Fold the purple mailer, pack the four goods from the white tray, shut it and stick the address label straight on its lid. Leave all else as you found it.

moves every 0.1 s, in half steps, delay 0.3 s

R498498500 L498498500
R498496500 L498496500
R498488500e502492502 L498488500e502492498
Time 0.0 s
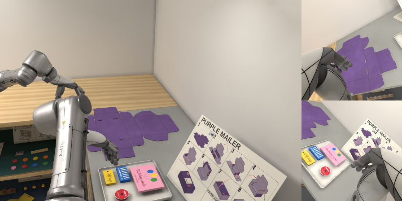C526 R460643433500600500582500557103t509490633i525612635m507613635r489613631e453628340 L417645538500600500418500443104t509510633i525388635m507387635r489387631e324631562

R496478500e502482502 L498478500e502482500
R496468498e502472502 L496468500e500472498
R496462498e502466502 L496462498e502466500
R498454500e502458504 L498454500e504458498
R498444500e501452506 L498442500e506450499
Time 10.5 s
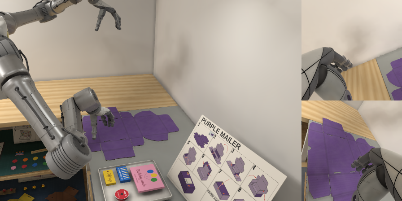C526 R449676538500600500540500592103t509490633i525612635m506613635r489613631e444631426 L448581639500600500415500448104t509510633i525388635m507387635r489387631e357568669

hold
hold
R496496500
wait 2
L498504500500502500500
Rt501503501i500496501m500496500r500496500 L506530499500508500500t501496501i500504501m500504500r500504500
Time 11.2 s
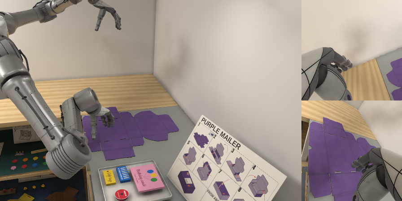C526 R448676538500600500540500592103t509490633i525612635m506613635r489613631e444631427 L448581639500600500414500448104t509510633i525388635m507387635r489387631e357568669

R498498500500502500500t501507501i500493501m500493500r500493500 L514560498500518500500t501493501i500507501m500507500r500507500
Rt502510501i500491500m500490500r500490500 L522588499500526500500t502490500i500510500m500510500r500510500
Rt502511500i500490499m500489500r500490500 L526602501500530500500t502490500i500510500m500511500r500510500
Rt502509499i500490499m500489500r500489500 L526608499500532498500t502490500i500510500m500511500r500511500
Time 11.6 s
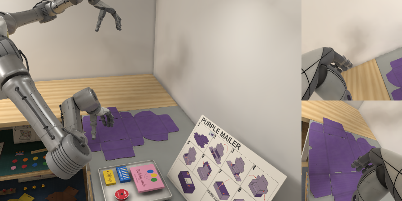C526 R448676538500600500540500592103t509490633i525611635m506612635r489612631e444631427 L449583639500600500413500450104t509509633i525389635m507388635r489388631e357570669

R498500498t501509500i500490500m500489500r500489500 L527608497500532498500t500496500i500501500m500502500r500506500
Rt501509500i500490500m500489500r500489500 L527610497500532498500t501484500i500508500m500504500r500505500
Rt502510500i500490500m500489500r500489500 L529610497500532498500t500499500i500500499r500501500
Rt502510500i500490500m500490500r500490500 L528610499500532500500t500499500i500503500m500504500r500502500
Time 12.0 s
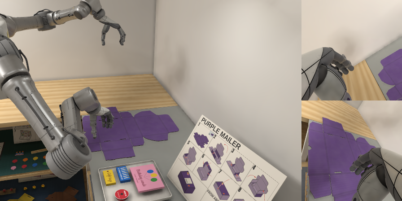C526 R448676538500600500540500591081t511502634i525599635m506600635r489601631e444632427 L454601639499600500406499466081t511498634i525400636m506400635r489399631e355582669

Rt501508500i500495500m500495500r500495500 L528610499498532500500t499505500e504548486
Rt500503500i500496500m500496500r500497500 L528608499498532498500i500501500
Rt500503500 L526610499500532498500
Rt500505500i500496500m500497500 L526610499500532498500
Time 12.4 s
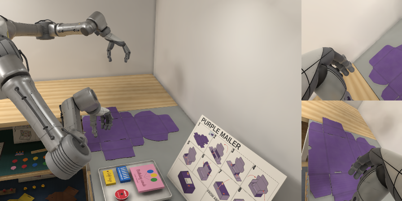C526 R448676538500600500540500591053t513515634i525585635m506585635r489585631e443632426 L461627639499600500400499492069t512490634i525405635m506405635r489405631e354595667

R498498500t500501500i500499500m501500500r500499500 L529608497500532498500
Rm500501500 L529608497500530498500
Rm500501500 L526604499500530498500
L522590499500526498500
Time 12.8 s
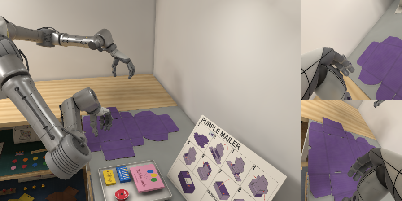C526 R448676538500600500540500591044t514520634i525581635m506581635r489582631e443632426 L467649639499600500401499515069t512492634i525406635m506406635r489406631e356604663

L518568498500520498500
L508536499500512498500
L502510500
hold
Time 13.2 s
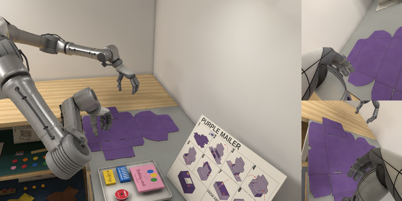C526 R448676538500600500540500591045t514520634i525581635m507581635r489582631e443632427 L472669639499600500406499534070t512492634i525406635m506406635r489406631e363611657

hold
hold
hold
hold
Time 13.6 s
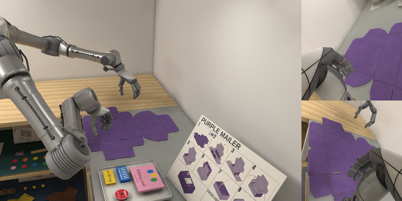C526 R448676538500600500540500591045t514520634i525581635m507581635r489582631e443632427 L474676638500600500409500540070t512492634i525406635m506406635r489406631e365613656

L496496498
hold
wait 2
R498526502508500497500 L495524505497500492500
R498552504517500492500 L493550509494500485500
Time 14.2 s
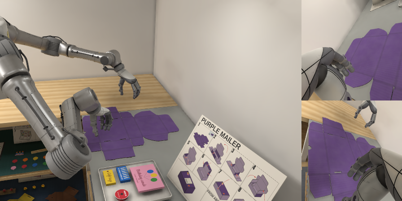C526 R448676538500600500540500591045t514520634i525581635m507581635r489582631e443632427 L474676638500600500408500540070t512492634i525406635m506406635r489406631e365613656

R496572503522500488500 L491572511490500479500
R496576503524500489500 L490574513491500475500e476548483
R496574503523500491500 L491570511491498477500
R496564502519500492500 L493558509492498483500
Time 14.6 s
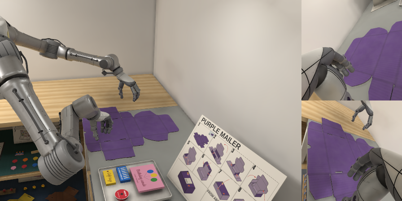C526 R449683539503600507540492591045t514520634i525581635m507581635r489582631e438635424 L474682639507600497409508540070t512492634i525406635m506406635r489406631e362616655

R496546502511500493500 L498540504495500489500
R498530500504500497500 L498526500
R498520500 L498518500
R498518500 L498518500
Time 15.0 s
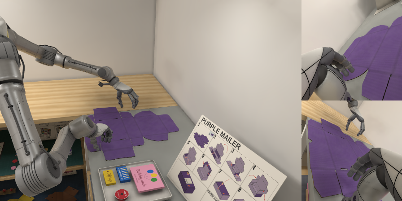C526 R448697540509597521539477589045t514520634i525581635m507581635r489582631e423644421 L473696641521597490411523539070t512492634i525406635m506406635r489406631e358625652

R498512500 L498510498
hold
hold
R505508513 L493506489
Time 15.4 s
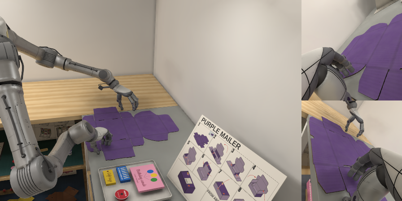C526 R448700540510597522539476589044t514521634i525581635m507581635r489582631e419646421 L473699642522597491411524539070t512492634i525406635m506406635r489406631e359627649

R510504521 L488504478t500500499
R513504528 L485502472
R513502526t500502501 L483500472
R504502515 L481498478
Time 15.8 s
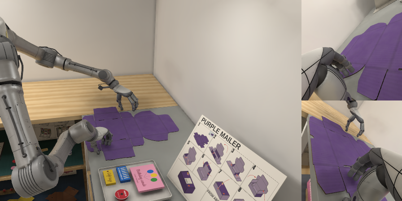C526 R449700541509597521539477589046t513519634i525581635m507581635r489582631e420646422 L473700640521597491411523539069t512492634i525406635m506406635r489406631e359627649

R496502503 L476498481t500497501
R489504493t501503500 L466498484
R485504490 L456500485t501495501
R483502490 L449500486t501494500e454504513
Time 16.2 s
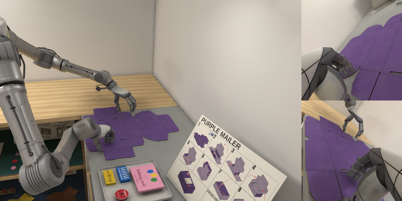C526 R451700545509597521539477589046t513518635i525581635m507581635r489582631e423648426 L470700637522597491411523540073t511495633i525406635m506406635r489406631e355629650

R483502490 L447500486t501494500
R485502490e493498491 L449500488
R487502490t500497500 L453500490
R489502493 L465500492
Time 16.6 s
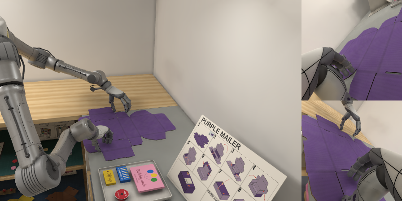C526 R448700544510597522539476589042t514523634i525581635m507581635r489582631e420648425 L461699635522597491411524540069t512491634i525406635m506406635r489406631e347630653

R491498495t499496500 L477496493
R488478497502500500500 L488478497t500501500
R482458502504502498500t499497500 L495458493500496502500t500502500
R457458521511502495500t500499500 L496460469503490508500t500503500
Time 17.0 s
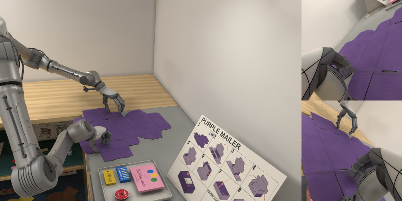C526 R446700542510597522539476589043t514522634i525581635m507581635r489582631e419648423 L453700634522597491411524539066t512489634i525406635m506406635r489406631e337631654

R431474542517502492500t500501500 L495474443504484517500
R415486554521504490500 L495482425506478521500
R412490558522504488500e380558544 L495486421506476521500
R412492558522504488500e376548546 L495490421506478519500
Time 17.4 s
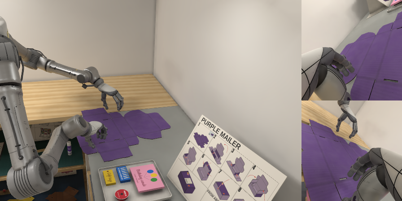C526 R440694545512596527539471587046t513519634i525581635m507581635r489582631e415649422 L452694630518598493409520535068t512491634i525406635m506406635r489406631e335632654

R417492556521504490500 L495490425506478519500
R428494548519504492500 L495490437506482517500
R443494536515502494500 L496492451505486513500
R468498518 L497496471
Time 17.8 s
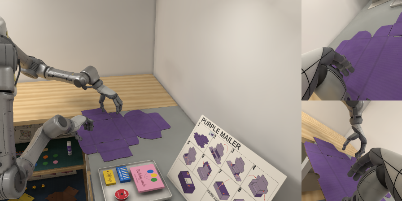C526 R423691558520589540539455580045t514520634i525581635m507581635r489582631e391660431 L450691614505600498402505520069t512492634i525406635m506406635r489406631e338641645

L499498488502498504500
L500500498
L500500500500500500500
hold
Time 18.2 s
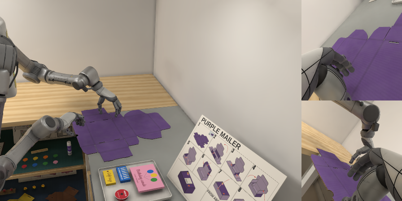C526 R413690564524585547538447576044t514520634i525581635m507581635r489582631e371664438 L449690606497600500401497511069t512492634i525406635m506406635r489406631e343646639

R498498500
R498502500 L498502498
R500522496 L497522496
R503546492500498500500 L495542493500498500500
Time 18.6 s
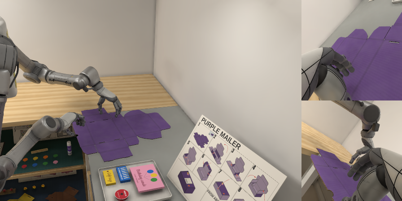C526 R414690564524585547538447576044t514520634i525581635m507581635r489582631e371664438 L450690606497600501401496511069t512492634i525406635m506406635r489406631e344646639

R503560490 L495550493500496500500
R503558492500496500500 L497544494
R508538497 L497538496
R518518504 L498532500
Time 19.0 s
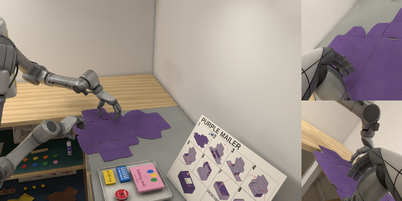C526 R414697564523585547538447576044t514520634i525581635m507581635r489582631e369664438 L449696605496600500401496510069t512492634i525406635m506406635r489406631e343647637

R521504509 L498522500
R525500509
R523492509500502500500 Lm500498501
R519482506500504500500 Lm500497501
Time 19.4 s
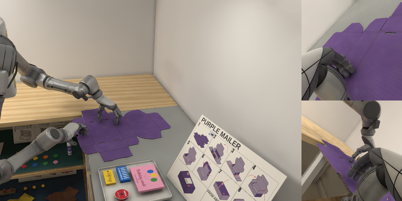C526 R416704564523585548537447577044t514520634i525581635m507581635r489582631e367664440 L449701605498600500400498510068t512492634i525408635m506408635r489406631e342650634

R513474506498504500500e532502498 Li500497501
R515468506496504502500e547502498 Lm500496502
R527462513494506503500t501504500e564504506
R536458518489508507500t501507500e575506517 Li501497500m501496501
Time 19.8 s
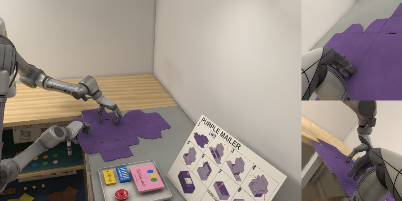C526 R420702565523585547538447576047t513518634i525581635m507581635r489582631e372665441 L449701605500600500400500510067t512492634i525408635m506408634r489406631e341651634

R542456521485510508500t502510499e581508530 Lt500503500
R544458523483510508500t502513499e580508540
R549468524483510508500t502514499e575508547 Lt499504500i502500500m502498501
R553478527485510508500t502512499e568504552 Lt499505500
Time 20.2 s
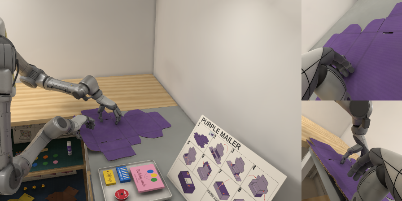C526 R426695567523588541544453577052t512512634i525581635m507581635r489582631e383666442 L450701605499600501400499509067t512489634i524405636m505406635r489406631e342650633

R553488525487510508500t502512499
R553498525487508507500 Lt499504500i501501500
R550506522491506505500t502511499 Lm500499502
R538506517496506503500 Li501502500
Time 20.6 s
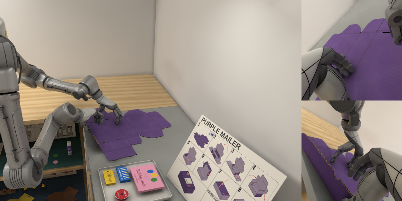C526 R436689571519594529552465578047t513518634i525581635m507581635r489582631e397667451 L450701605499600501400499509070t512492634i525405635m507405635r489406631e342651633

R502494500500500498500t502510499 Lm500500502
R462484483507494495500 Lt500499501
R437490472513488492500t501507500 Lt500493501i500504501m500501501
R430496465515488490500t501504500 Lt501488500i499506501m500503501
